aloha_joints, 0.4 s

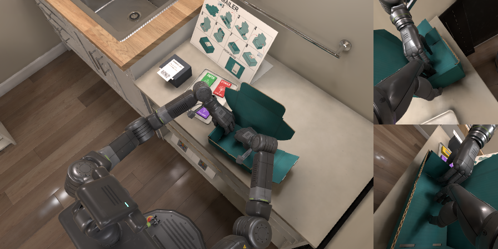R joints 72 7 -60 53 77 -68 -51, 609 20 799, 10 -6 -99, 12 99 -5, 44, tips 15 17 125, 21 74 125, 4 77 125, -12 78 121, -27 79 109. L joints 59 20 -30 63 72 -86 -60, 592 140 807, 1 -5 -100, -17 98 -5, 25, tips 15 -27 124, 21 -68 125, 4 -66 126, -13 -65 122, -28 -64 109. Torso joints 228. Base. Camera 177 -246 1979, 24 39 -89, 75 -66 -9
[1.034, 0.345, -0.530, 1.097, 1.257, -1.506, -1.048, 0.26, 0.015, -0.027, 0.124, 0.021, -0.068, 0.125, 0.004, -0.066, 0.126, -0.013, -0.065, 0.122, -0.028, -0.064, 0.109, 1.261, 0.125, -1.044, 0.928, 1.341, -1.186, -0.886, 0.45, 0.015, 0.017, 0.125, 0.021, 0.074, 0.125, 0.004, 0.077, 0.125, -0.012, 0.078, 0.121, -0.027, 0.079, 0.109, 0.228, 0.000, 0.000, 0.000]

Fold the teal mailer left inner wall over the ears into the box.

[1.036, 0.345, -0.530, 1.090, 1.258, -1.507, -1.051, 0.04, 0.017, -0.047, 0.118, 0.021, -0.058, 0.123, 0.004, -0.061, 0.124, -0.012, -0.061, 0.121, -0.028, -0.064, 0.109, 1.256, 0.120, -1.053, 0.911, 1.331, -1.184, -0.891, 0.48, 0.014, 0.017, 0.125, 0.021, 0.079, 0.126, 0.004, 0.077, 0.125, -0.012, 0.077, 0.121, -0.027, 0.079, 0.109, 0.227, 0.000, 0.000, 0.000]
